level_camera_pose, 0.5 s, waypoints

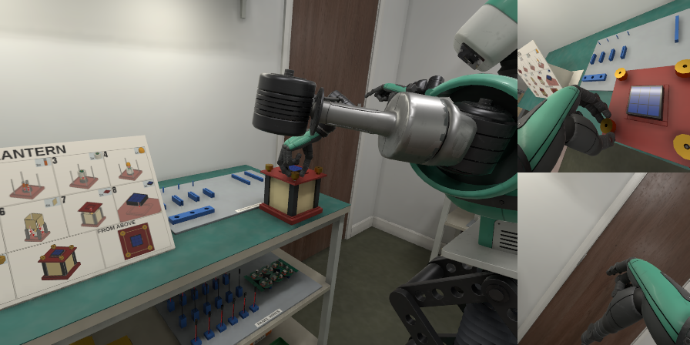R 481 87 1232, -40 76 51, -47 -65 60, 72, tips 16 -12 123, 15 106 123, 6 44 74, -10 40 66, -21 39 59. L 116 254 817, 1 100 1, 99 -1 -16, 22, tips 14 -27 125, 24 -65 125, 6 -64 125, -9 -41 66, -22 -39 59. Base. Camera 416, 1 30 95, 100 -4 0
R620522558460576551453435560072t500500500i500500500m500500500r500500500l500500500 L529563454501600501599499484022t500500500i500500500m500500500r500500500l500500500 B500500500

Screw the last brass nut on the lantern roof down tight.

L529564454501600499568499426006t501495499i500505500m500503499r500500499
